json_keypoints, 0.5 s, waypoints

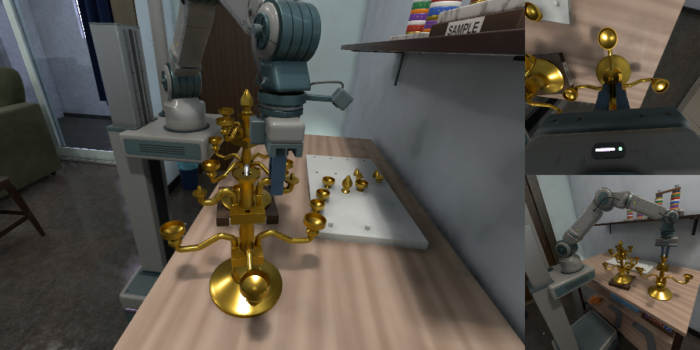R 424 -511 233, 0 0 -100, 23 -97 0, 11. Base. Camera 439 -885 439, -9 89 -45, 99 12 3
{"arm": {"points": [424.4, -511.0, 352.5, 420.4, -496.3, 232.5, 427.5, -526.4, 232.5]}, "base": [0.0, 0.0, 0.000]}

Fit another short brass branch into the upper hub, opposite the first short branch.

{"arm": {"points": [425.6, -511.7, 340.0, 421.7, -501.7, 220.1, 426.4, -521.2, 220.0]}}
